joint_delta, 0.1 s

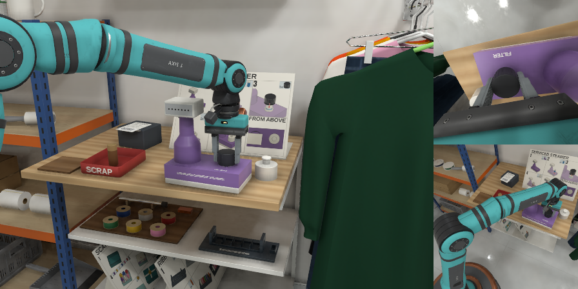R joints 5 16 89 0 75 -31, 806 -66 79, 0 0 -100, -43 90 0, 49. Camera 30 -729 443, 71 64 -30, 67 -75 -1

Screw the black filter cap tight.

R501500499500501827490
